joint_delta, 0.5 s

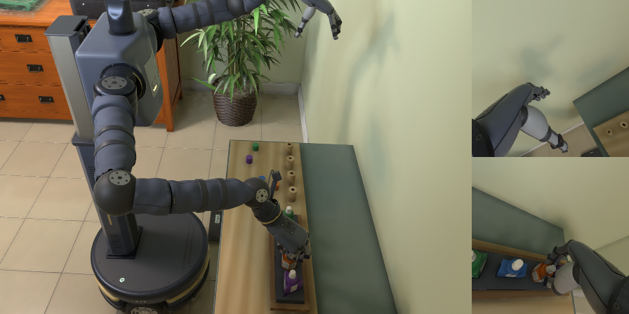R joints 84 79 -99 100 54 -51 60, 539 -482 103, 0 1 -100, 92 -40 0, 20, tips 14 29 124, 24 64 125, 6 64 124, -10 43 56, -22 42 51. L joints 99 15 -55 75 56 -105 46, 625 76 451, 0 0 -100, -100 0 0, 96, tips 15 12 123, 21 -106 124, 4 -106 125, -13 -107 122, -28 -104 102. Torso joints 693. Base. Camera 399 -1105 985, -1 75 -66, 100 3 2

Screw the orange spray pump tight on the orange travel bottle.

R513366493448467159983483t505529489i498483494m499487495r500500500l500500500 L499500500500500501500500 B500500500
